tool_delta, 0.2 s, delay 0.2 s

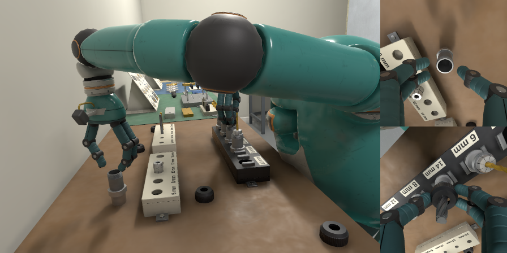R 108 196 765, 2 100 2, -50 3 -86, 33, tips 0 -26 145, 12 24 146, -12 24 146. L -183 213 524, 1 100 -1, -94 1 33, 41, tips 0 29 146, 12 -29 147, -12 -28 147. Base. Camera 1175, -2 27 96, 100 7 0

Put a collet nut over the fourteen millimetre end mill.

R500500511499500521485t500514496i500489497m500489497 L500500500500500500499t500500500i500500500m500500500 B500500500
